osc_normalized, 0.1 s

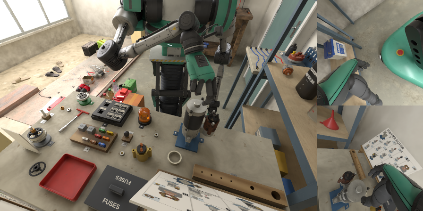R 458 71 1126, 1 1 -100, 92 40 1, 64, tips 15 7 125, 24 86 125, 6 86 125, -10 40 66, -22 39 60. L 52 312 489, -48 2 -88, -88 1 48, 96, tips 15 12 123, 21 -106 124, 4 -106 125, -13 -107 122, -28 -104 102. Base. Camera 853 -58 1447, -72 -2 -70, -4 100 1

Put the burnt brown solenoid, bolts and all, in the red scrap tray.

[0.000, 0.000, 0.000, 0.000, 0.000, 0.000, -0.34, 0.000, 0.000, 0.000, 0.000, 0.000, 0.000, 0.000, 0.000, 0.000, 0.000, 0.000, 0.000, 0.000, 0.000, 0.000, 0.000, 0.000, 0.000, 0.000, 0.000, 0.000, -1.00, 0.000, 0.000, 0.000, 0.000, 0.000, 0.000, 0.000, 0.000, 0.000, 0.000, 0.000, 0.000, 0.000, 0.000, 0.000, 0.048, 0.044, 0.054]
